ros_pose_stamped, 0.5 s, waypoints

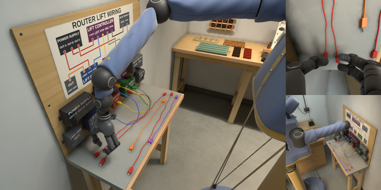R 735 250 62, 5 16 -99, -99 17 -3, 24, tips 0 -24 159, 15 23 160, -15 22 160. Base. Camera 335 681 768, 33 -74 -58, -91 -40 0
pose: {position: {x: 0.7353, y: 0.2495, z: 0.0618}, orientation: {x: -0.644, y: 0.761, z: 0.043, w: 0.070}}
gripper: {position: 0.0241}
thumb: {thumb_x: 0.0000, thumb_y: -0.0242, thumb_z: 0.1586}
index: {index_x: 0.0152, index_y: 0.0225, index_z: 0.1601}
middle: {middle_x: -0.0152, middle_y: 0.0223, middle_z: 0.1601}
base: {forward: 0.0000, left: 0.0000, turn_left: 0.000}

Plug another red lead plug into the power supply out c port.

pose: {position: {x: 0.7516, y: 0.2523, z: 0.0518}, orientation: {x: -0.636, y: 0.766, z: 0.052, w: 0.076}}
gripper: {position: 0.0239}
thumb: {thumb_x: 0.0000, thumb_y: -0.0244, thumb_z: 0.1588}
index: {index_x: 0.0152, index_y: 0.0228, index_z: 0.1600}
middle: {middle_x: -0.0152, middle_y: 0.0221, middle_z: 0.1600}
base: {forward: -0.0003, left: 0.0000, turn_left: 0.000}
